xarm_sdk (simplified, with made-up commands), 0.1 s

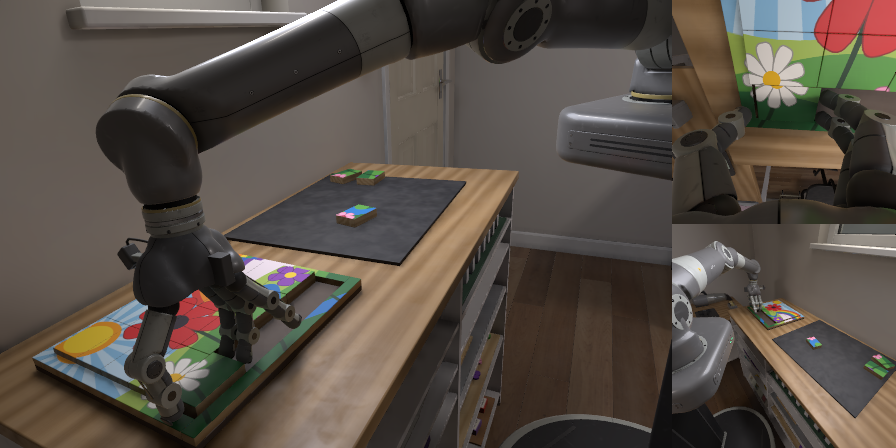R 156 760 45, -9 1 -100, 46 -89 -5, 88, tips 0 -57 176, 30 54 178, 0 54 178, -30 122 159. Base. Camera -306 838 385, 81 -46 -36, -52 -85 -8
arm.set_servo_cartesian([156.5, 760.2, 44.6, -177.4, 4.3, 27.3])
arm.set_gripper_position(493)
arm.move_thumb(0.0, -57.2, 175.7)
arm.move_index(30.3, 54.2, 178.0)
arm.move_middle(0.0, 54.4, 178.0)
arm.move_ring(-30.3, 122.2, 159.1)
base.move(0.0, 0.0, 0.0)

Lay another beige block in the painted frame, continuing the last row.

arm.set_servo_cartesian([154.0, 765.3, 44.2, -177.2, 4.4, 27.3])
arm.set_gripper_position(491)
arm.move_thumb(0.0, -57.0, 175.8)
arm.move_index(30.3, 54.1, 178.0)
arm.move_middle(0.0, 54.5, 178.0)
arm.move_ring(-30.3, 124.2, 157.1)
